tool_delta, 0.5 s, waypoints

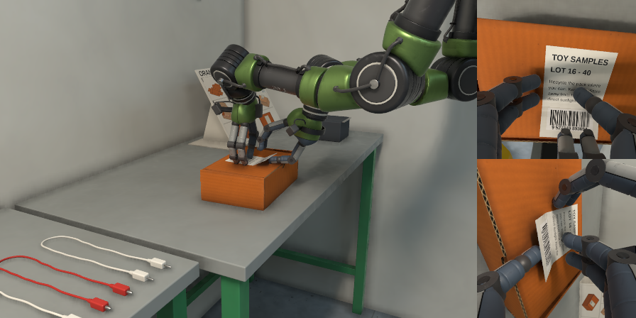R 71 281 1046, -71 61 34, -55 -79 27, 23, tips 0 -23 145, 12 17 146, -12 17 147. L 15 294 1048, -1 100 4, 43 -3 90, 37, tips 0 28 145, 12 -26 146, -12 -26 146. Base. Camera 387, 0 28 96, 100 1 0

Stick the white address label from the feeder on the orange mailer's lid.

R499484474500500500498t500502500i500500500m500500500 L499500506499499500501t500500501i500499502m500499501 B500500500
